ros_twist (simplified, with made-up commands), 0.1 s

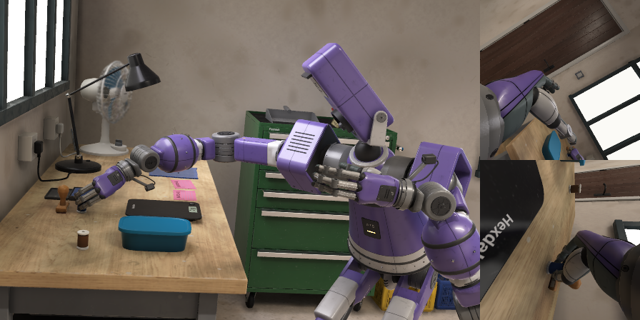R 542 -663 27, 40 -68 -62, 86 50 0, 11, tips 15 30 124, 21 56 126, 4 55 125, -13 50 122. L 494 90 280, 5 -99 14, -100 -6 -2, 96, tips 15 12 123, 21 -106 124, 4 -106 125, -13 -107 122. Camera 1571 650 516, -79 -59 -19, -61 79 9

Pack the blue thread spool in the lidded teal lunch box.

right_twist: {linear: {x: -0.001, y: 0.000, z: 0.107}, angular: {x: 0.00, y: 0.00, z: 0.00}}
right_gripper: {position: 0.000}
right_thumb: {thumb_x: 0.000, thumb_y: 0.000, thumb_z: 0.000}
right_index: {index_x: 0.000, index_y: 0.000, index_z: 0.000}
right_middle: {middle_x: 0.007, middle_y: -0.012, middle_z: -0.003}
right_ring: {ring_x: 0.000, ring_y: 0.000, ring_z: 0.000}
left_twist: {linear: {x: 0.000, y: 0.000, z: 0.000}, angular: {x: 0.00, y: 0.00, z: 0.00}}
left_gripper: {position: 0.096}
left_thumb: {thumb_x: 0.000, thumb_y: 0.000, thumb_z: 0.000}
left_index: {index_x: 0.000, index_y: 0.000, index_z: 0.000}
left_middle: {middle_x: 0.000, middle_y: 0.000, middle_z: 0.000}
left_ring: {ring_x: 0.000, ring_y: 0.000, ring_z: 0.000}
